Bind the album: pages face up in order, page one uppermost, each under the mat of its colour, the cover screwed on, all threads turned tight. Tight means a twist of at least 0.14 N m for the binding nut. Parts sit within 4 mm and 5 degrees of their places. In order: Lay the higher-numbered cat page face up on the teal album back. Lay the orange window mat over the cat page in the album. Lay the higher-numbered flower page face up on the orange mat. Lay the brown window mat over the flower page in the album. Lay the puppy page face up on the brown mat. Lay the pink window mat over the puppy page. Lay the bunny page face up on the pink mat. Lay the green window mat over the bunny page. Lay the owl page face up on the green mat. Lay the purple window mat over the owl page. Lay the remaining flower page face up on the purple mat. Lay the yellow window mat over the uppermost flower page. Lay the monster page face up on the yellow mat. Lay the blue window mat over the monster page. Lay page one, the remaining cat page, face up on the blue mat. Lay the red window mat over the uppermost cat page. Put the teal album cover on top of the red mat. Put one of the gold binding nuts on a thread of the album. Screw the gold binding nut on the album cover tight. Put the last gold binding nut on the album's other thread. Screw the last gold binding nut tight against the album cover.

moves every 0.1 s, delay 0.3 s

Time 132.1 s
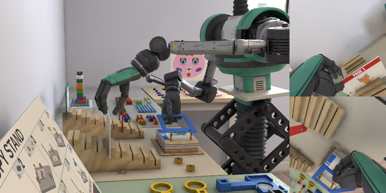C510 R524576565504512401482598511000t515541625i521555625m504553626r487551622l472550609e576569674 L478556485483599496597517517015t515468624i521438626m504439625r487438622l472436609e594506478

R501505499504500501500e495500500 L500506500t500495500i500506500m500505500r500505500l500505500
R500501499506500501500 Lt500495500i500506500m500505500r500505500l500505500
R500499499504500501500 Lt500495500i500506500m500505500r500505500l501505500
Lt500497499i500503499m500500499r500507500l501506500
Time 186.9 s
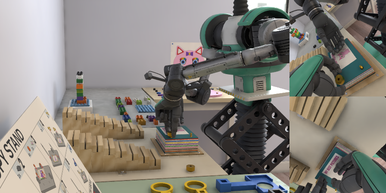C510 R524576552502535406494594535015t515532624i521561625m504563626r487562621l472564610e565568655 L526581527501600499536499407031t516476624i523431625m506431625r490459564l479461558e604504477

L500500501501465501500t501491498i500504499m500504499r500500499l501500500
L500499501500476501500t502482494i499507497m499508496r500500497l501500497
L499499500500489501500t503474489i498512495m499513494
Lm499514494r500500497
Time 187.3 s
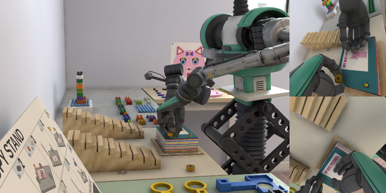C510 R524576552502535406494594535014t515532624i521561625m504562626r487562621l472564610e565568655 L526582527500600499582499442020t515470624i524436625m507434625r490460566l479461559e613502477

Lt502476490i499511496m500515494r500500497l501500498
L499499500500501500500i499512497l501499498
Rm499506501 L499499499500510500500r500500497l500499498
L499499499500524499500t501476490l500500498
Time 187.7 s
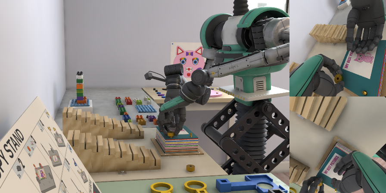C510 R525576552502535406494594535014t515532624i521561625m504562626r487562621l472564610e565568655 L526582527500600499587500451016t516467623i523438624m506435624r490460562l479461556e614502477

L499499499500532499500r500499497l500500498
Rm500506500 L500499500500538500500
L500499500500545500500
L499499500500549500500t500476490r500499498l500499499e464504501
